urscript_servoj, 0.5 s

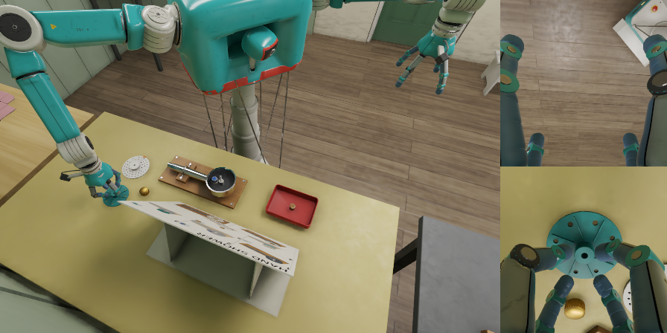R joints 68 108 -121 108 94 -34 -118, 221 -598 42, 1 -1 -100, -55 83 -1, 33, tips 0 -23 123, 23 0 123, 0 23 123, -23 0 123. L joints 75 70 -51 95 -83 106 -47, 466 347 326, -1 0 -100, 0 -100 0, 126, tips 0 73 123, 73 0 123, 0 -73 123, -73 0 123. Torso joints 540. Base. Camera 846 -366 792, -54 24 -81, 44 90 -2
servoj([1.1807, 1.8901, -2.1175, 1.8867, 1.6455, -0.5962, -2.0514]) # right
rq_move(189) # right
set_thumb([0.000, -0.023, 0.123]) # right
set_index([0.023, 0.000, 0.123]) # right
set_middle([0.000, 0.023, 0.123]) # right
set_ring([-0.023, 0.000, 0.123]) # right
servoj([1.3142, 1.2248, -0.8952, 1.6632, -1.4494, 1.8548, -0.8227]) # left
rq_move(0) # left
set_thumb([0.000, 0.073, 0.123]) # left
set_index([0.073, 0.000, 0.123]) # left
set_middle([0.000, -0.073, 0.123]) # left
set_ring([-0.073, 0.000, 0.123]) # left
set_torso([0.540])
set_base([0.000, 0.000, 0.0000])

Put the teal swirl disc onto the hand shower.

servoj([1.1451, 1.8391, -2.1313, 1.8573, 1.6407, -0.5396, -2.0327]) # right
rq_move(200) # right
set_thumb([0.000, -0.020, 0.123]) # right
set_index([0.020, 0.000, 0.123]) # right
set_middle([0.000, 0.020, 0.123]) # right
set_ring([-0.020, 0.000, 0.123]) # right
set_base([0.000, 0.000, -0.0001])
